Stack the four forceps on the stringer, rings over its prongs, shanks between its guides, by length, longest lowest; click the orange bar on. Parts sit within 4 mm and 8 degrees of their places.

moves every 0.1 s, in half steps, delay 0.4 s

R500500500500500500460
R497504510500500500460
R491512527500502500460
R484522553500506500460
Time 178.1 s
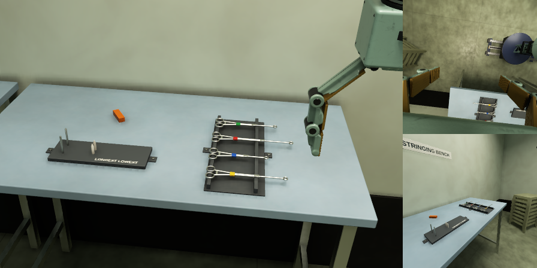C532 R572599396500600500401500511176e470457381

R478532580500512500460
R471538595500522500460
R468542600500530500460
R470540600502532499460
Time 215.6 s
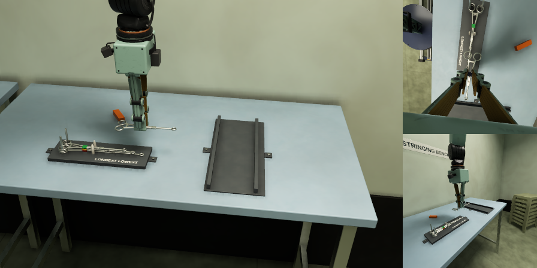C532 R457656518502600500511500599015e429471462

R403508506
R422516505
R451522502
R477522501
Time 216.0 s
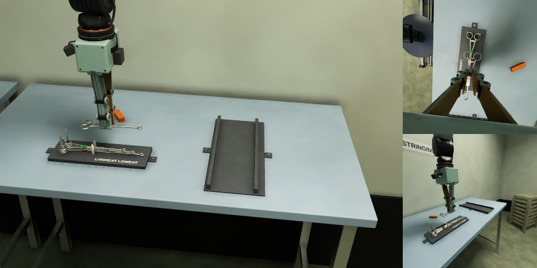C532 R433656519502600500511500599015e415468464

R492516501
hold
hold
hold
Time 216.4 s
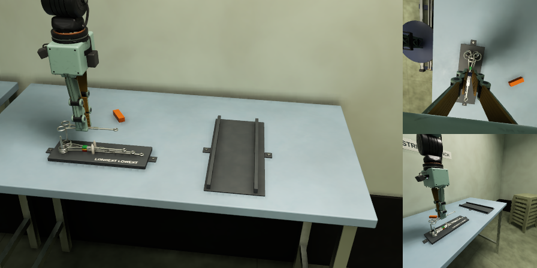C532 R422660519501600500510500599015e409470468

R500506500500498500500
R499512498
R500514500
R500510500
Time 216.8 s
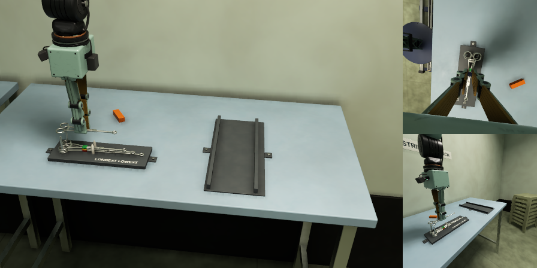C532 R421660519500600500510500599015e409470469

R500512500
R500518500
R500526500502498499500
R500532500
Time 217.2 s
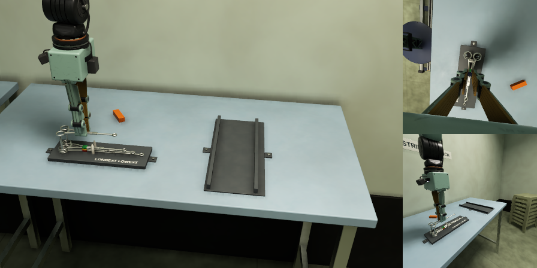C532 R421663519500600500510500600015e410472470

R500532500
R500532500
R500524500
R500512500
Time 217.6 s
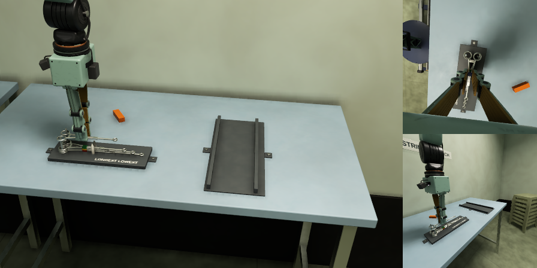C532 R421668519500600500509500600015e410475474

R500504500
hold
hold
hold
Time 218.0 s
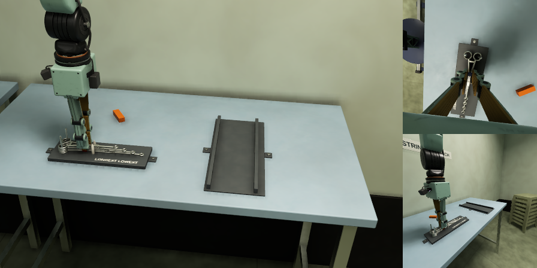C532 R421673519500600500509500600015e411479478

R500500500500500500520
hold
hold
hold
hold
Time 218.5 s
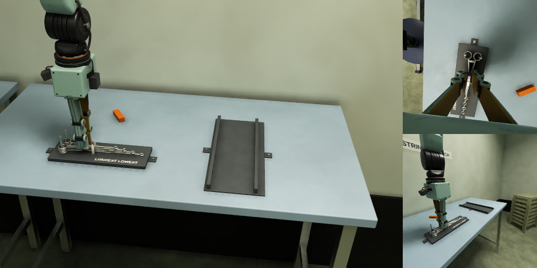C532 R421674519500600500509500600015e411479478

hold
hold
hold
R500482500500500500540
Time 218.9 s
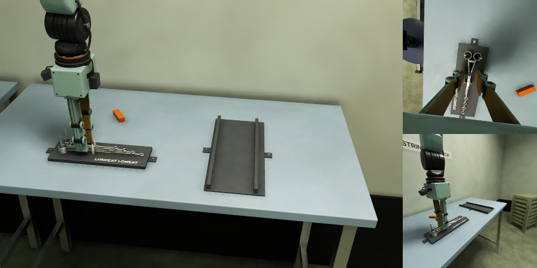C532 R421674519500600500509500600035e411479478

R501462502500500500540
R502434516501498497540
R506424536502494493540
R508444553499488486540
R512474564498480477500
R513494570497478471500
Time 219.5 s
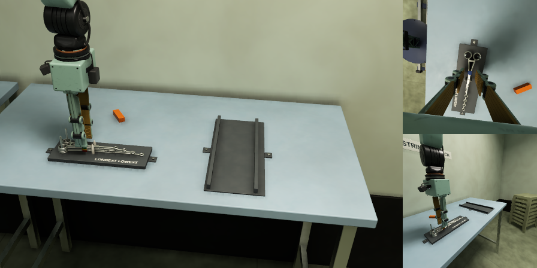C532 R422666521501600501508499600048e410474473

R512498568498478467500
R512500568501478465500
R512502568503478464500
R512498564506480465500
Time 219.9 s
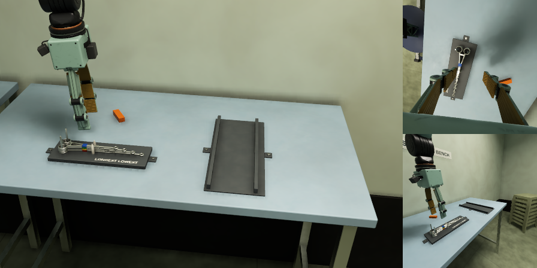C532 R424658533514599500495500600088e402473473

R511500567510480464500
R510500565512480465500
R509502567515478466500
R514510568515478468500
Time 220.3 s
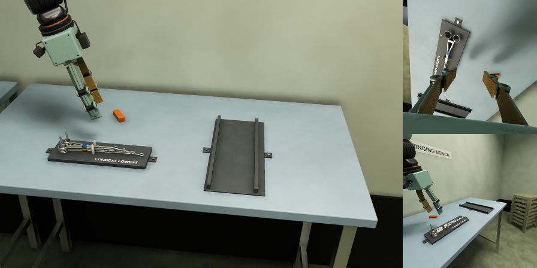C532 R426658547536593505480503598088e392479481

R513522566516476470500
R513540555515476473500
R512552541513478478500
R508548525509486486500
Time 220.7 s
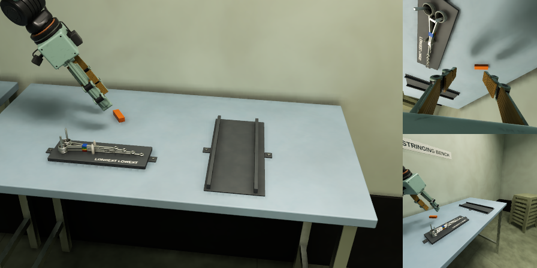C532 R429658561554582518467501594088e384486488

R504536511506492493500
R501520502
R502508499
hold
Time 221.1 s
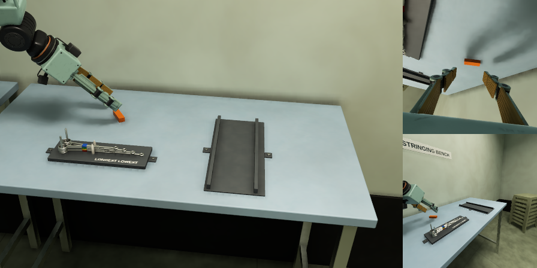C532 R431667570562572532454500589088e380498498

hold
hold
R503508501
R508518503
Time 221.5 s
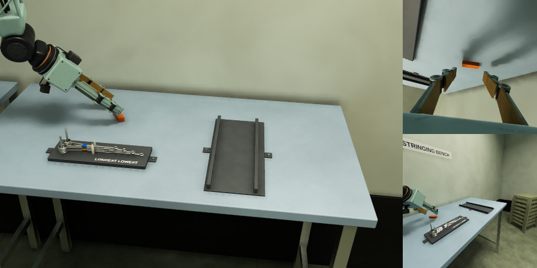C532 R432670571562570534453500588088e380500499

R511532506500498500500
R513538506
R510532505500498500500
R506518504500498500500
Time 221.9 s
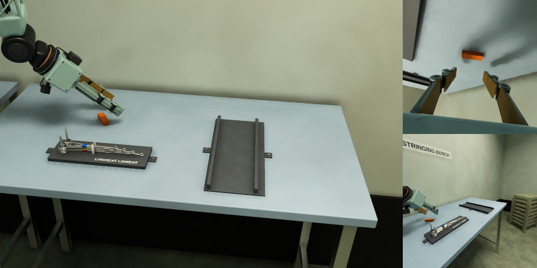C532 R432672571562571534453500588088e381502500

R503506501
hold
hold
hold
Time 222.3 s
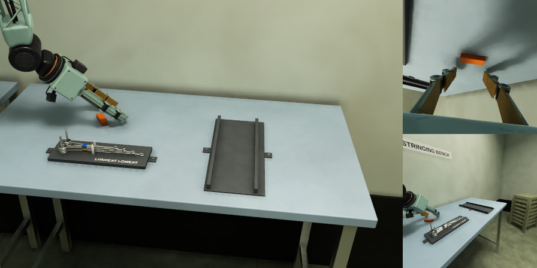C532 R435678572562571534452500588088e383507504

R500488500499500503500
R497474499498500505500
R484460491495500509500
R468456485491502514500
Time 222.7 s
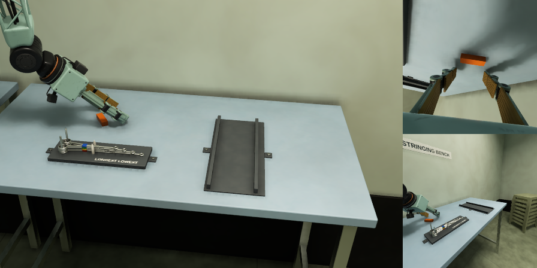C532 R435678572562571534451500587088e383507504

R450470472490502519500
R441496470490502519500
R460528479492500514500
R488548492493500509500
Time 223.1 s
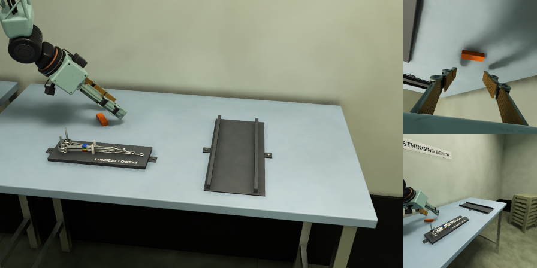C532 R431671570558575532452500588088e383498498

R506546500
R505528502
R503510501
hold
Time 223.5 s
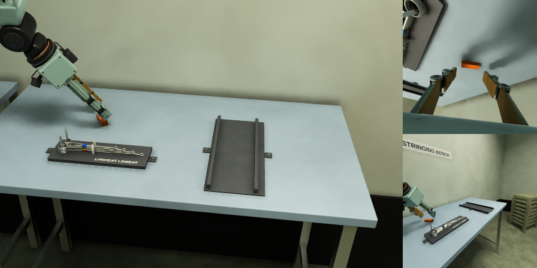C532 R423675566550582527452500588088e382496497

R500500500
hold
R500500500500500500460
R500500500500500500460
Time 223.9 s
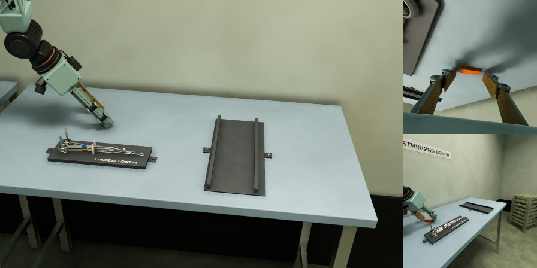C532 R424678566549583526452500588088e383499499

R500500500500500500460
R500500500500500500460
R500500500500500500460
R500500500500500500490
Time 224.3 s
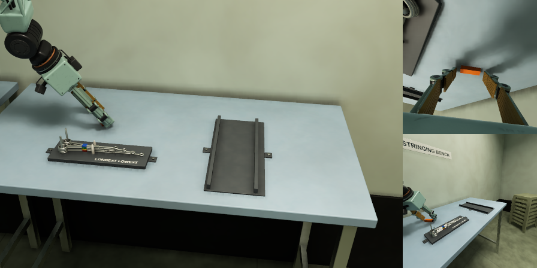C532 R424678566549583527452500588083e383499499

R500500500500500500490
R500500500500500500490
hold
hold
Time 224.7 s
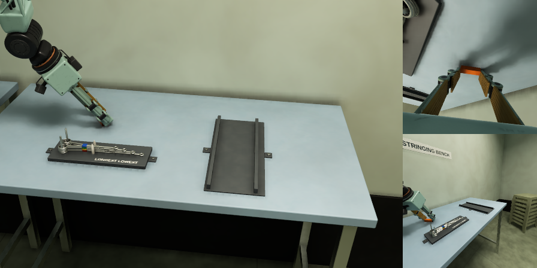C532 R424678566549583526452500588061e383499499

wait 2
R500482500
R500462500500502500500
R500446496493506498500
R500440494488512498500
R497440488484516498500
R494448479482516503500
R493460471480516508500
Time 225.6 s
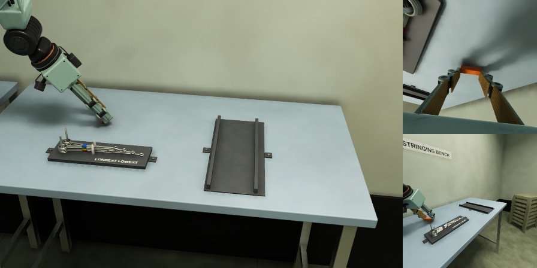C532 R424673566550583526453500588061e383494495

R494470464478516515500
R490478459476516520500
R489488455474516527500
R490494457478516530500
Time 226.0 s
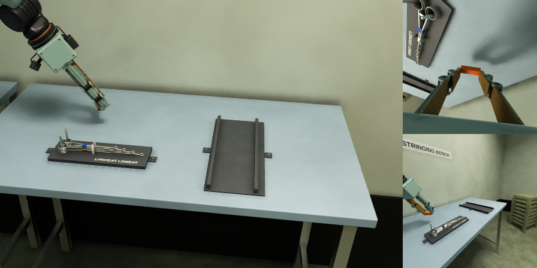C532 R423661563551585512462510592061e382488490

R490500459481516533500
R491500461482514535500
R492502462484512536500
R492502464487514537500
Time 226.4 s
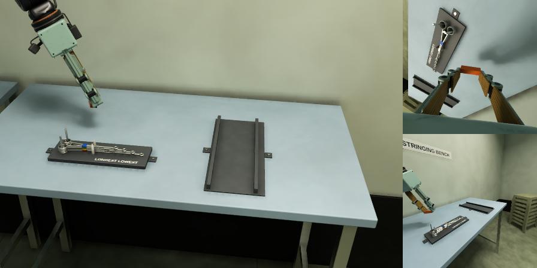C532 R421657554538592492470520593061e389485487

R493502466491514538500
R492502469494512539500
R492500469496512538500
R492500469496514540500
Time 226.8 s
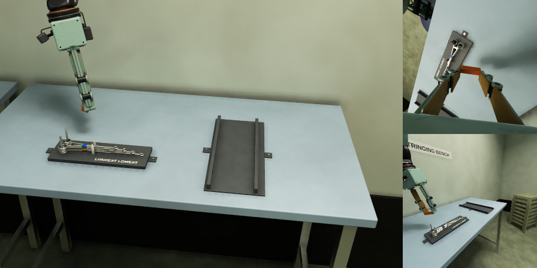C532 R419656546514597479473524593061e400486487

R493500471498514539500
R493502471500514539500
R493502471500514539500
R495500472502516538500
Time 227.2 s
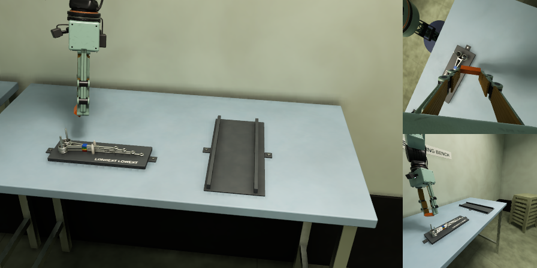C532 R417656539487596475475521595061e413486485

R496500474504518537500
R494500474506518536500
R494500474508518536500
R494500472509520535500
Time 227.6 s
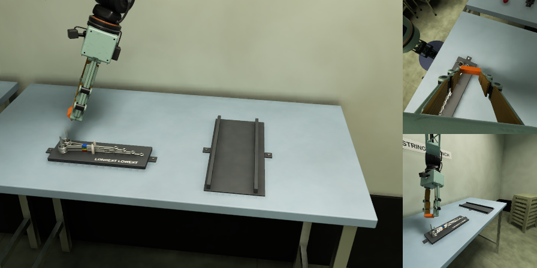C532 R416656533460589478480515597061e427488483

R494504474509522533500
R494508474507522534500
R497516475505520530500
R497528475504520526500
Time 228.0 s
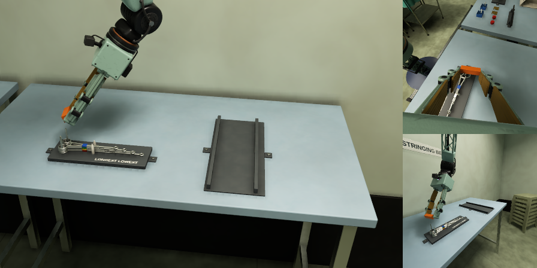C532 R414656527437577489490506599061e441492479

R497534482503516518500
R498534490500508511500
R499522496499500503500
hold
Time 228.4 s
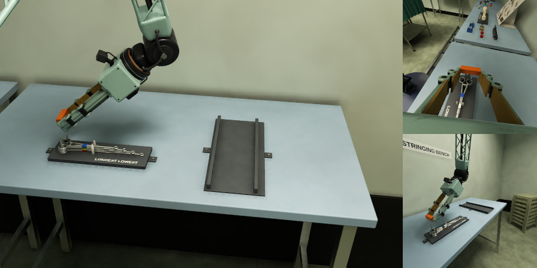C532 R413659522421561504505500600061e456500479

hold
hold
hold
R499504498
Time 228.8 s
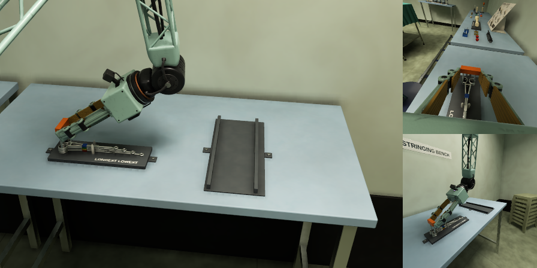C532 R412664520417555508510500599061e460506481

R499508496
R499510498
R500510500
R500510500
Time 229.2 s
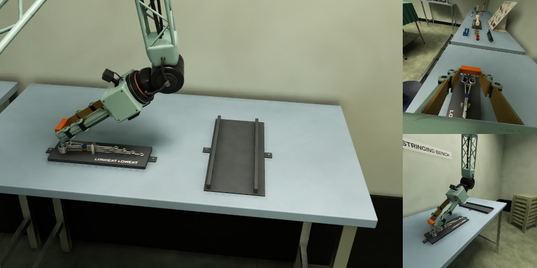C532 R412664520418556508510500599061e460506480

R500510500
R500512500
R498512501
R498510501
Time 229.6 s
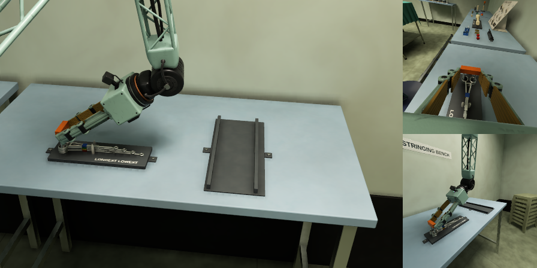C532 R412667520417556508510500599061e461508481

R497512499
R499516498
R498520501
R498520501
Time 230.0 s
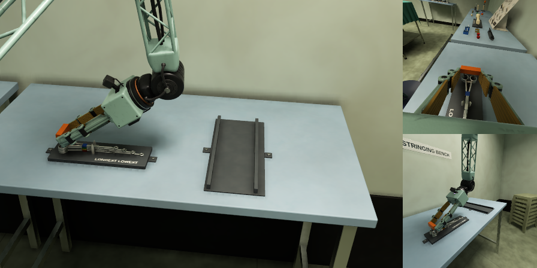C532 R412669520417556508510500599061e462510482

R497520499
hold
R501502502500500500500
R498502501499500496500
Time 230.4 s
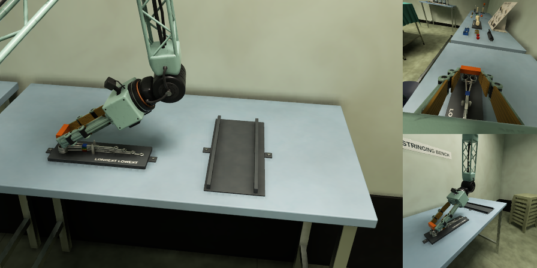C532 R413669520416554509510500599061e463511483

hold
hold
R500502500
hold
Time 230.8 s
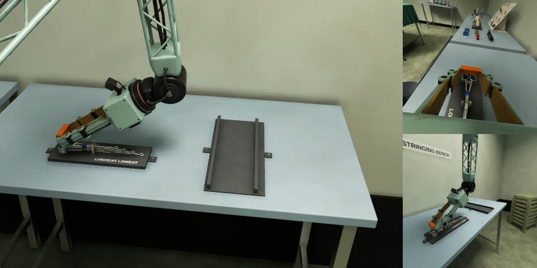C532 R413669520416554509510500599061e463511482

R500502500499500498500
R497502499
R497500499499500496500
hold
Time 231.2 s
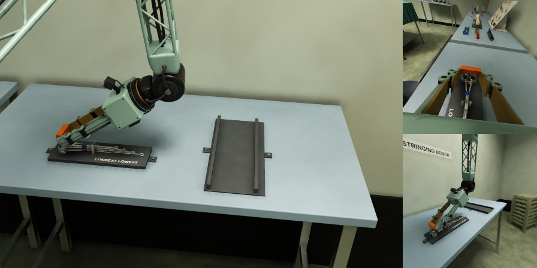C532 R413669520417555509510500599061e462510482

hold
R500500500500500500500
hold
hold
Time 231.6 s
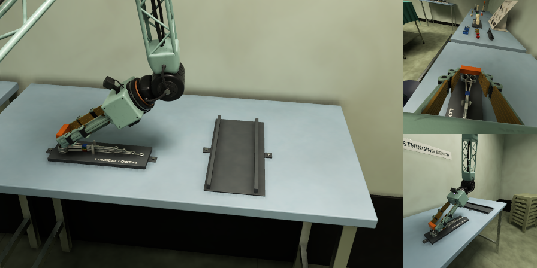C532 R413669520418556509510500599061e462509482

hold
R500500500500500500527
hold
hold
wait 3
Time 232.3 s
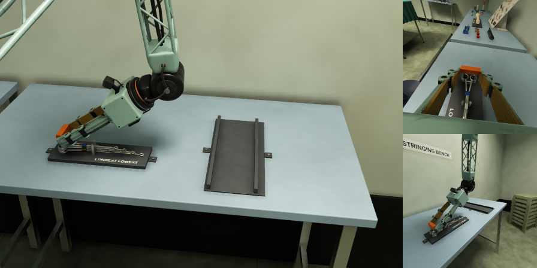C532 R413669520418556509510500599061e462509482

R500496500
R506484500
R516464498
R531436496
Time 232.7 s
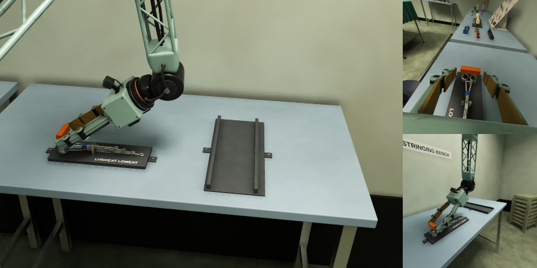C532 R413669520418556509510500599088e462509482

R541418495
R543412496
R538424498498498501500
R527446498
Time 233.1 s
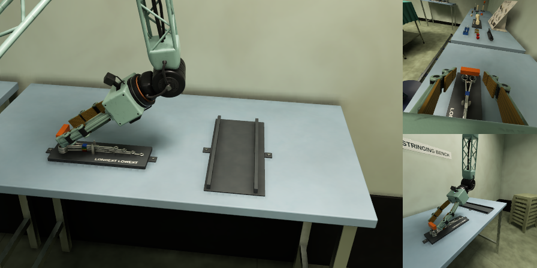C532 R415663520418556509511499599088e461503477

R516468498
hold
R500498500
hold
